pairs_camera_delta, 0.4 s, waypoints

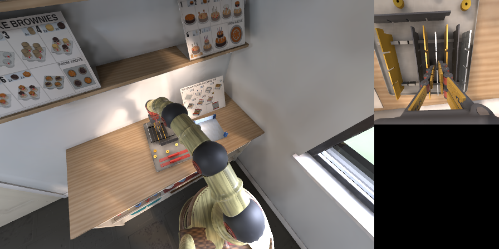R -239 30 1164, 0 56 83, -92 31 -22, 11. Base. Camera 1865, 0 -56 -83

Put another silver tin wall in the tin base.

position x=+0 y=+6 z=+10 rotation rx=+0.0 ry=+0.0 rz=+0.0 grip=-11 | base forward=+0 left=+0 turn_left=+0.0
